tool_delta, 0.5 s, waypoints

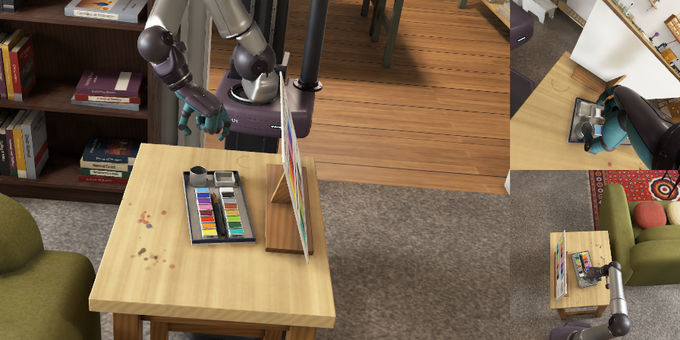R -56 704 1292, -1 100 -1, 99 0 -16, 41, tips 15 9 117, 15 85 118, 6 44 74, -10 40 65, -22 39 59. Base. Camera 818, 4 52 85, 100 -9 0

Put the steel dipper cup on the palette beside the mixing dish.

R516501489499501519501t500500500i499501500m500500500r500500500l500500500
